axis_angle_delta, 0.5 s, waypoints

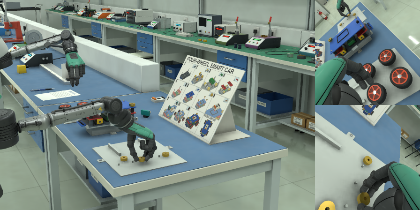R 580 -485 25, 0 0 -100, 100 -3 0, 17, tips 15 30 124, 24 62 125, 7 62 125, -10 41 58, -21 40 53. L 568 233 137, -1 0 -100, 0 100 0, 31, tips 15 -23 124, 24 -70 125, 6 -70 125, -10 -40 66, -22 -39 60. Base. Camera 16 -1727 583, 43 86 -27, 89 -45 -1

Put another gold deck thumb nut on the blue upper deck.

right position: -0.8 4.6 4.3; rotation: 0.00 0.00 1.00 20.5; gripper: 0.2; thumb: 0.1 1.5 -0.5; index: -0.1 -0.7 -0.2; middle: -0.1 -0.8 -0.3; ring: -0.1 0.1 -0.1; little: 0.0 0.1 -0.1
left position: 0.0 0.0 0.0; gripper: 3.1; thumb: 0.0 0.0 0.0; index: 0.0 0.0 0.0; middle: 0.0 0.0 0.0; ring: 0.0 0.0 -0.1; little: 0.1 0.0 0.0
base: 0.0 0.0 0.0
